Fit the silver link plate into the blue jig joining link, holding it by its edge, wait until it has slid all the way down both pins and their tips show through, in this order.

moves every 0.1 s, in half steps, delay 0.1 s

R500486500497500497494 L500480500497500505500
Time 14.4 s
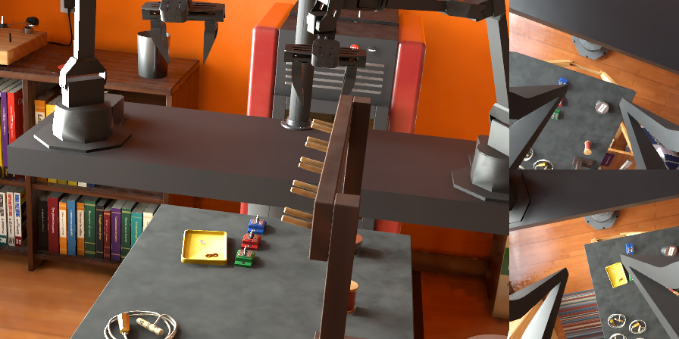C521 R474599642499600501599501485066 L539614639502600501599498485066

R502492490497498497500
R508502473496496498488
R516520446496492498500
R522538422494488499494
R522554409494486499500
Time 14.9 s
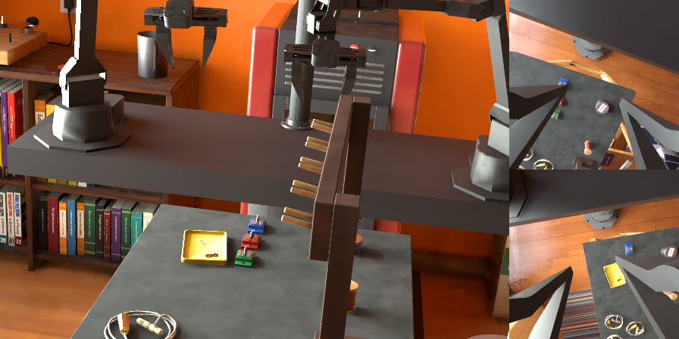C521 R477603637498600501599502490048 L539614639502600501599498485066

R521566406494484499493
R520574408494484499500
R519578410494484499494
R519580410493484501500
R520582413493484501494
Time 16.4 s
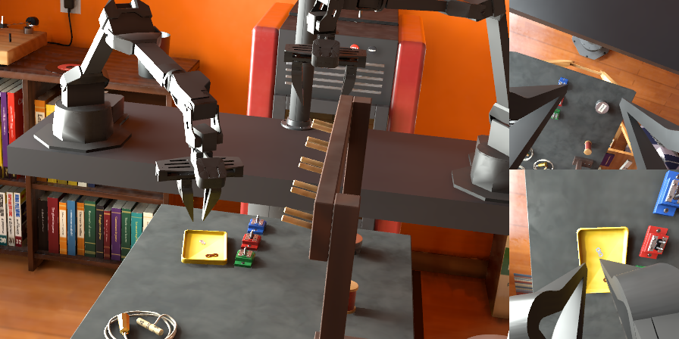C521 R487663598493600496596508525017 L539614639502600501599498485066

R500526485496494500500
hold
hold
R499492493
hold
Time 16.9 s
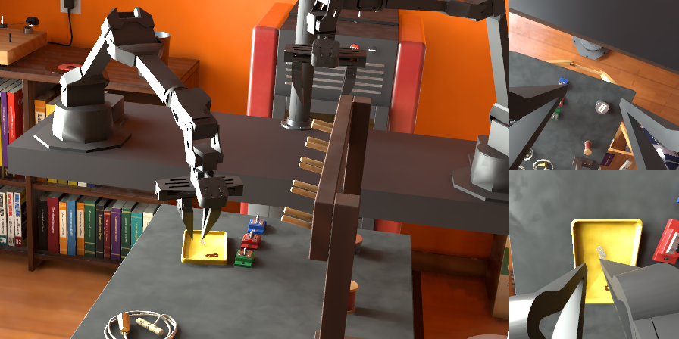C521 R488667597492600495596509528017 L539614639502600501599498485066

R504484495496496498500
R514476498496488498500
R521470503496480498500
R526466510495474497500
R527466513495472497500
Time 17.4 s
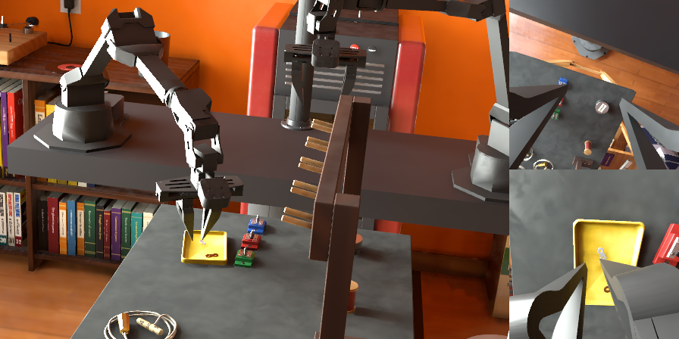C521 R488668597492600496593509535017 L539614639502600501599498485066

R525466512493476497500
R521460503493484497500
hold
hold
hold
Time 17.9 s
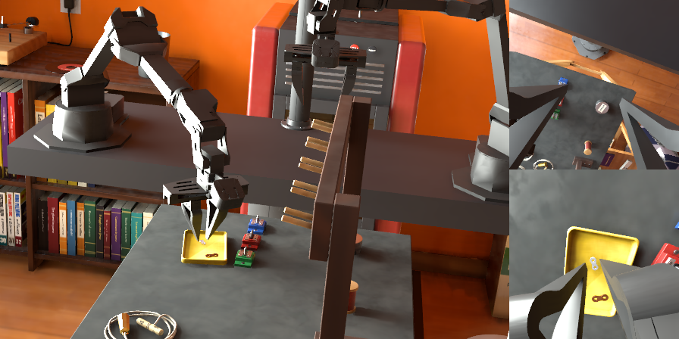C521 R490669600491599496589510544017 L539614639502600501599498485066

R512458492
R512462492491496496500
R512470492
R511482496493496497500
R508494502496496498500
R507498503
R505498504500498500500
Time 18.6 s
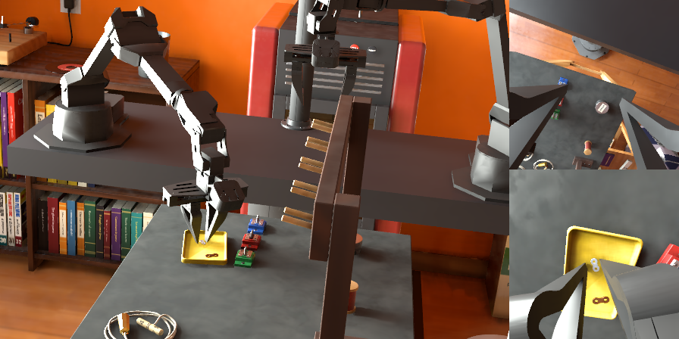C521 R490670600491599495589511545017 L539614639502600501599498485066

hold
R505498504
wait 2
R510468498497498497500
R512444492494498495500
R518438489493498492500
R523440484
R522460486493498492500
R514486493495500496500
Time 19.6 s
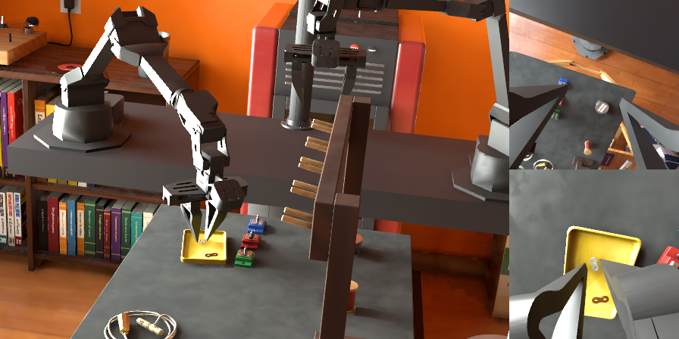C521 R490669600491599495589510545017 L539614639502600501599498485066

R511496496
R510502498
R507504499498500499500
R505504503
R505500503500500500500
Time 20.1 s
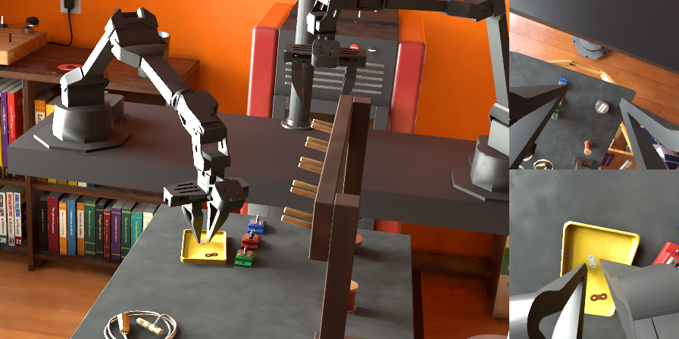C521 R490670599491599495589510545017 L539614639502600501599498485066

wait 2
R511470496497498497500
R515446491494498495500
R511442494494500495500
R510448498
R509466500492500494500
R508486502495500497500
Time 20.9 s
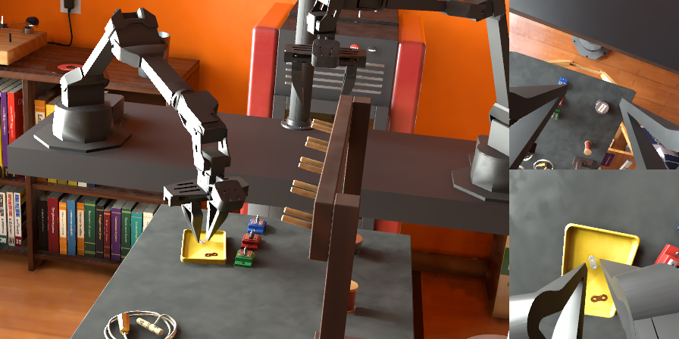C521 R490669600491599495589510545017 L539614639502600501599498485066

R509494500
R509492500
R508496502
R506500505498500499500
R506500505
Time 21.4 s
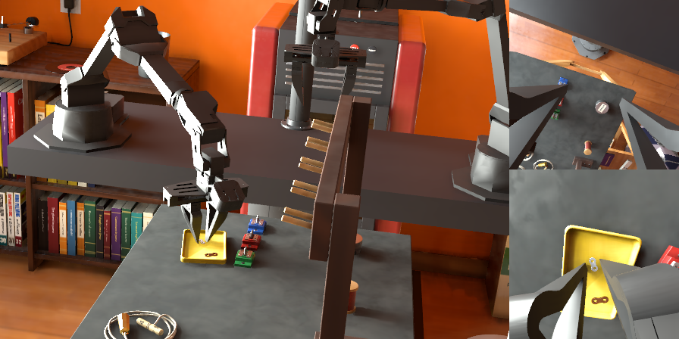C521 R490670600491599494589511544017 L539614639502600501599498485066

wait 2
R506500505500500500492
hold
R505500504500500500496
hold
R505500504500500500497
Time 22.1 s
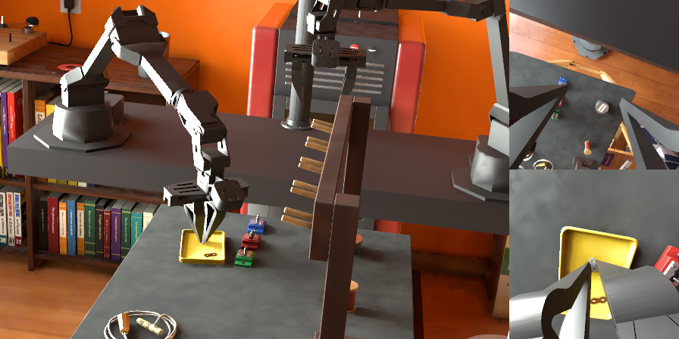C521 R490670600491599494589511544008 L539614639502600501599498485066

hold
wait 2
R508474497497498497500
R511448490495500496500
R517430492494506495500
R524414496491516491500
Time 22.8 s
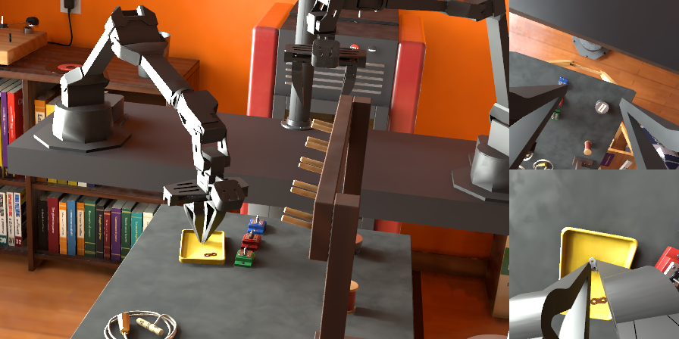C521 R490669601490599495589511543008 L539614639502600501599498485066

R542404510489528491500
R564394529486538487500
R584396547486544487500
R598410560486544487500
R601436568488546488500
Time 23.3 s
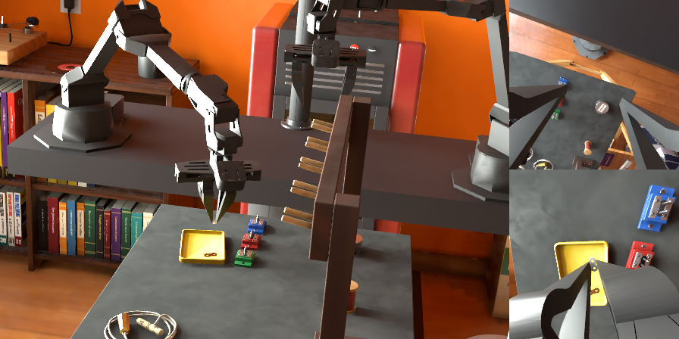C521 R498660607491599495598510517008 L539614639502600501599498485066

R598460569490544489500
R588474562490542489500
R578484551490536489500
R558498536491528491500
R537510524494520495500
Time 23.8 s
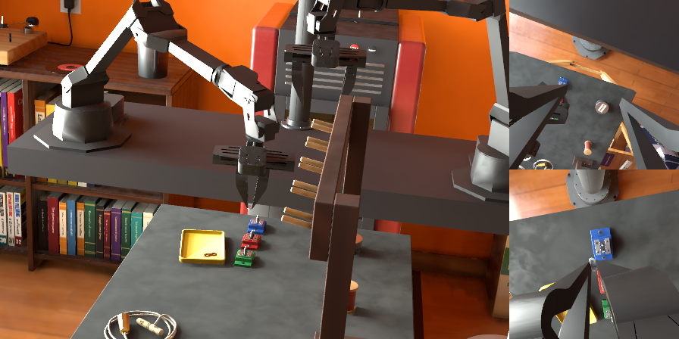C521 R513660620493599493599506488008 L539614639502600501599498485066

R519510511497512497500
hold
R504496500
hold
R505490498
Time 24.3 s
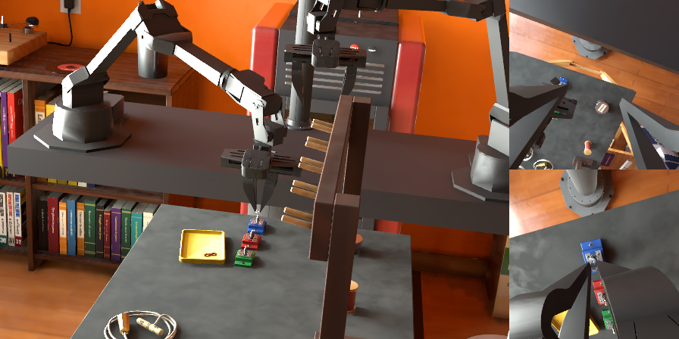C521 R515663621493599493598506483008 L539614639502600501599498485066

R506490492497502497500
R508490484
R508490482
R508486484 L498480499
R506488487
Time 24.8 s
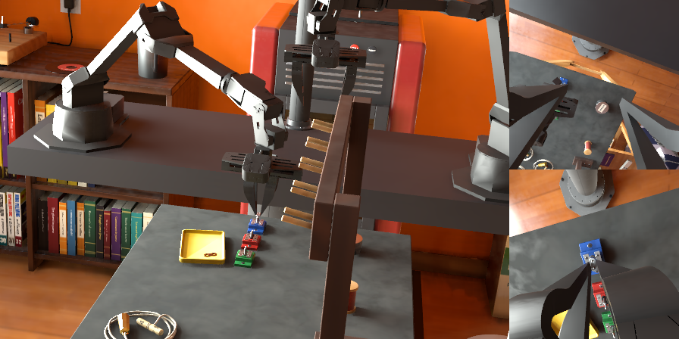C521 R515664621492599493598506483008 L539614639502600501599498485066

R505488489497502497500
R503490488
R503492488
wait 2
R501494489498502499500
R500494491
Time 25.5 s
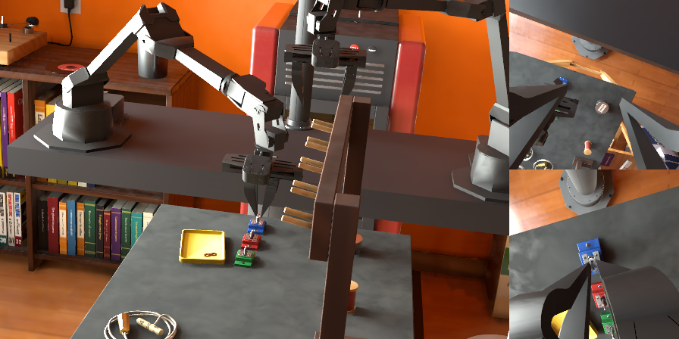C521 R516665621493599493598506483008 L539614639502600501599498485066

R497496492497502501500
R496496494
hold
R496496494499500502500
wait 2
R495496496
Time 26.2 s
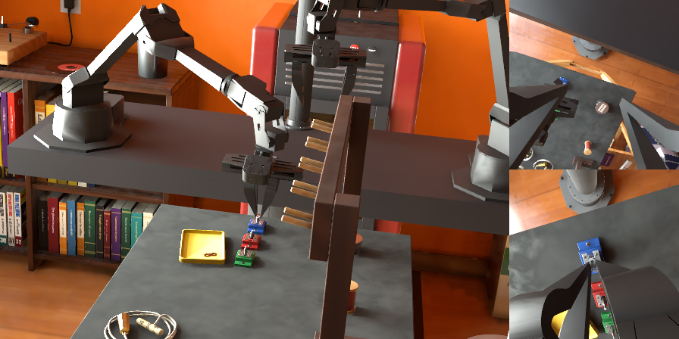C521 R515665620492599493598507483008 L539614639502600501599498485066

R495496497499500502500
R492496498
hold
hold
hold
hold
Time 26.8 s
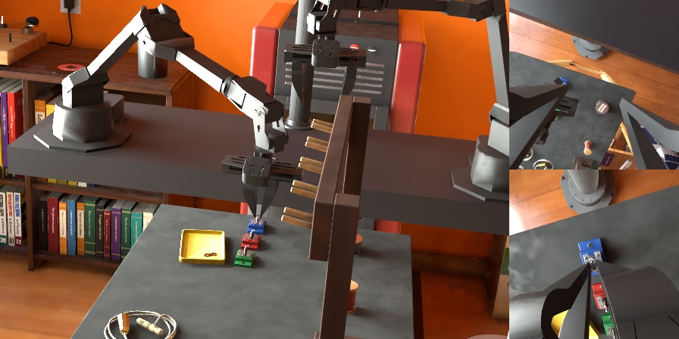C521 R515666621491599493598508483008 L539614639502600501599498485066

R496494500
R497498501
R497502501502500501500
R497502501
hold
R497496501502500501511
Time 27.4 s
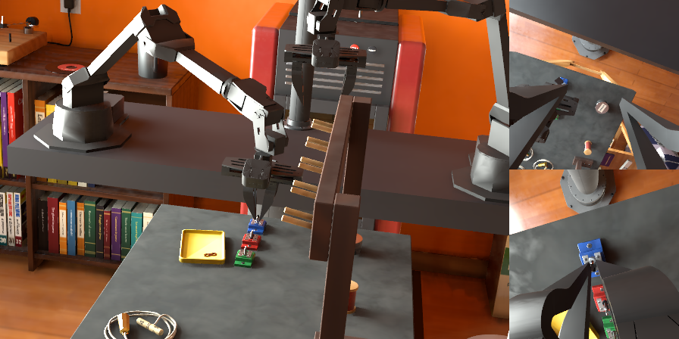C521 R515667621491599493598508483008 L539614639502600501599498485066

hold
hold
R500490500498500499500
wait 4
R506462496497500497504
R510434492496500494514
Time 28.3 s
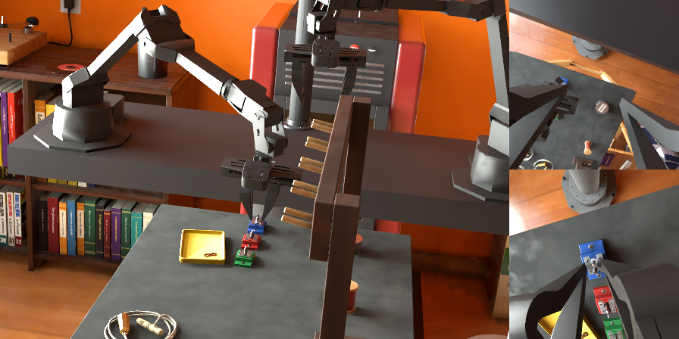C521 R514667621490599494598509483019 L539614639502600501599498485066

R514406493
R515384496493498490508
R506376505
R498378514493498492500
R493394519494498493500
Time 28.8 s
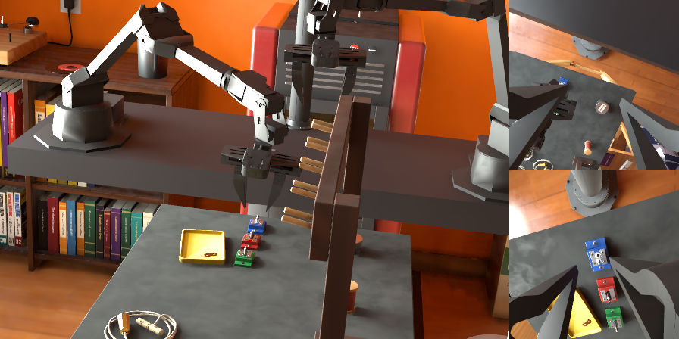C521 R513658621489599495598510482040 L539614639502600501599498485066

R493416521
R498434514
hold
hold
hold
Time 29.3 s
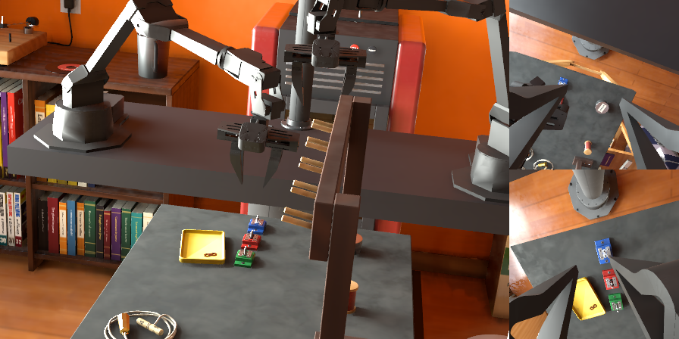C521 R511650624489599495598510482040 L539614639502600501599498485066

hold
hold
hold
hold
hold
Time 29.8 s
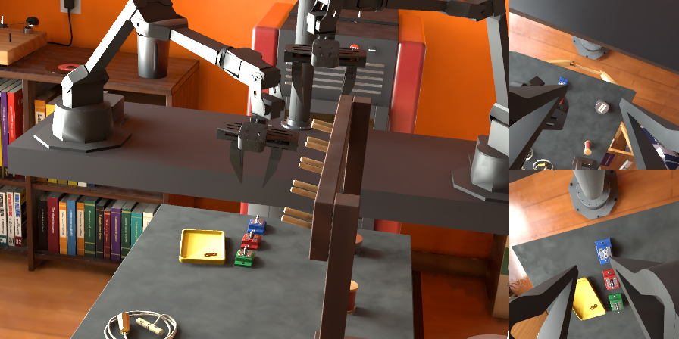C521 R511650624489599495598510482040 L539614639502600501599498485066

hold
hold
hold
hold
hold
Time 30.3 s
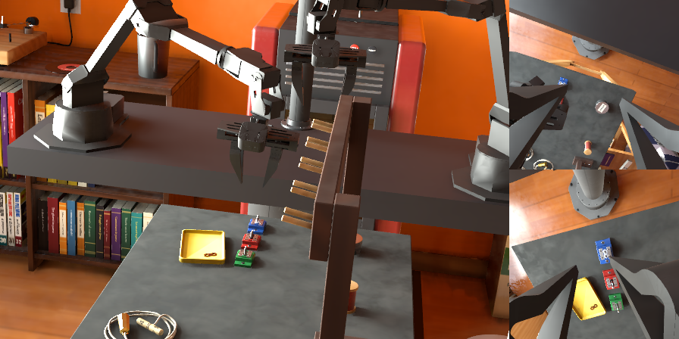C521 R511650624489599495598510482040 L539614639502600501599498485066

hold
hold
hold
hold
hold
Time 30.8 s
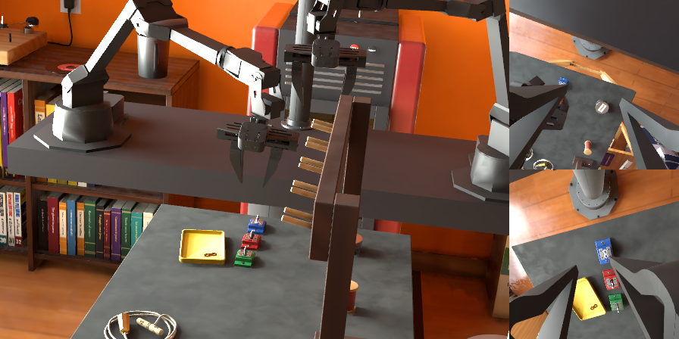C521 R511650624489599495598510482040 L539614639502600501599498485066

done
